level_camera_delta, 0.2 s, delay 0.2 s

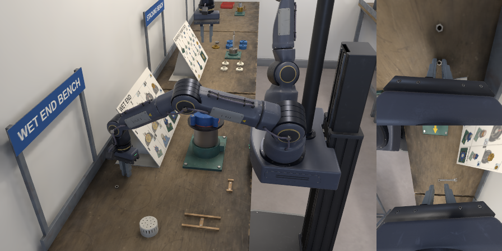R 68 486 1539, 0 100 0, -100 0 3, 25. L -272 875 1088, 0 100 1, -90 0 43, 12. Base. Camera 888, -2 52 85, 100 3 0

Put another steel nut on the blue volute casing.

R500500500 L507464497500482500497 B500500500
